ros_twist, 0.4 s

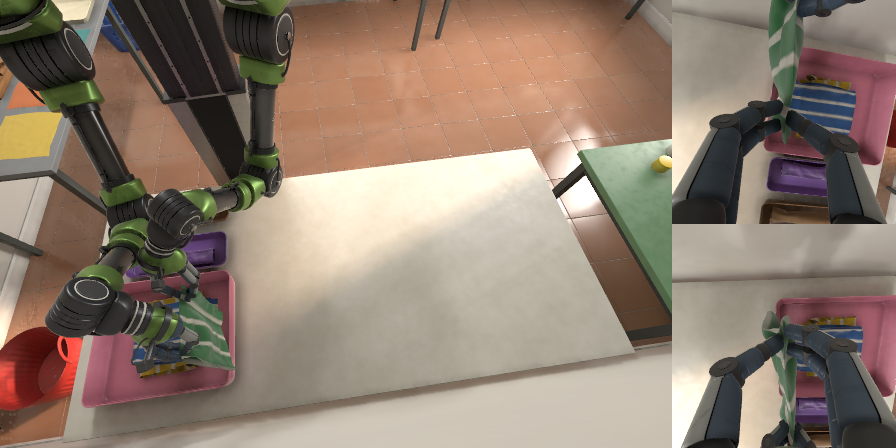R 671 -66 316, 30 0 -95, 2 -100 1, 0, tips 0 -8 143, 12 9 145, -12 8 145. L 543 -67 311, 43 0 -90, 3 -100 1, 0, tips 0 8 143, 12 -9 145, -12 -9 145. Base. Camera 791 267 1057, -44 7 -90, 18 98 -1

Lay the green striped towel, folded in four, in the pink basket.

right_twist: {linear: {x: -0.050, y: -0.016, z: -0.051}, angular: {x: 0.00, y: 0.04, z: -0.02}}
right_gripper: {position: 0.000}
right_thumb: {thumb_x: 0.000, thumb_y: 0.000, thumb_z: 0.000}
right_index: {index_x: 0.000, index_y: 0.000, index_z: 0.000}
right_middle: {middle_x: 0.000, middle_y: 0.000, middle_z: 0.000}
left_twist: {linear: {x: -0.053, y: -0.014, z: -0.044}, angular: {x: -0.18, y: 0.05, z: -0.09}}
left_gripper: {position: 0.000}
left_thumb: {thumb_x: 0.000, thumb_y: 0.000, thumb_z: 0.000}
left_index: {index_x: 0.000, index_y: 0.000, index_z: 0.000}
left_middle: {middle_x: 0.000, middle_y: 0.000, middle_z: 0.000}
cmd_vel: {linear: {x: 0.000, y: 0.000}, angular: {z: 0.000}}
